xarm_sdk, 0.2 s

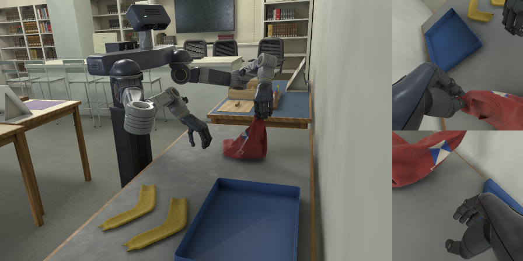R 334 -96 120, 0 0 -100, 99 17 0, 40, tips 15 20 125, 21 74 126, 4 74 125, -12 75 122, -28 76 109. L 548 52 220, -2 8 -100, -17 98 8, 0, tips 14 -39 125, 21 -52 126, 2 -49 125, -13 -47 122, -28 -49 109. Base. Camera 924 -1164 599, -47 82 -32, 88 48 -5
right.set_servo_cartesian([334.1, -96.2, 119.8, 179.8, 0.0, 99.7])
right.set_gripper_position(351)
right.move_thumb(14.8, 19.6, 124.8)
right.move_index(21.2, 74.1, 125.5)
right.move_middle(4.3, 74.5, 125.1)
right.move_ring(-12.3, 75.0, 121.7)
right.move_little(-27.6, 76.4, 109.5)
left.set_servo_cartesian([548.1, 51.5, 220.4, 175.5, -0.1, -170.4])
left.set_gripper_position(0)
left.move_thumb(14.3, -38.7, 124.9)
left.move_index(20.9, -52.3, 126.2)
left.move_middle(1.7, -49.1, 125.4)
left.move_ring(-12.8, -47.2, 122.0)
left.move_little(-28.0, -49.2, 109.1)
base.move(0.0, 0.0, 0.0)

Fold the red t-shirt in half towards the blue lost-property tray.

right.set_servo_cartesian([333.8, -94.8, 120.1, 179.9, 0.2, 99.7])
right.move_thumb(14.9, 19.7, 124.8)
right.move_index(21.8, 73.4, 125.4)
right.move_ring(-12.2, 74.7, 121.8)
right.move_little(-27.6, 76.6, 109.5)
left.set_servo_cartesian([547.8, 52.9, 220.6, 175.6, -0.1, -170.4])
left.move_thumb(19.8, -74.6, 106.8)
left.move_index(18.9, -29.2, 115.2)
left.move_middle(4.5, -39.7, 120.3)
left.move_ring(-12.8, -47.9, 122.0)
left.move_little(-27.9, -49.2, 109.1)
base.move(5.6, -31.5, 0.0)
